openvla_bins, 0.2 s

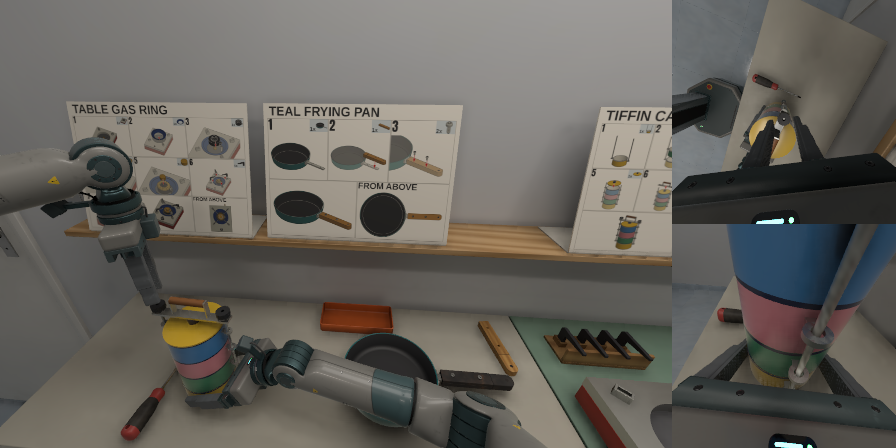R -298 361 671, -84 33 44, 27 -45 85, 115. L -365 133 559, 0 88 48, -41 -44 80, 35. Base. Head 5 28. Camera 663, 0 -88 -47

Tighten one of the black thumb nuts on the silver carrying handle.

128 128 128 128 128 128 208 128 139 134 128 128 128 70 128 128 128 128 128
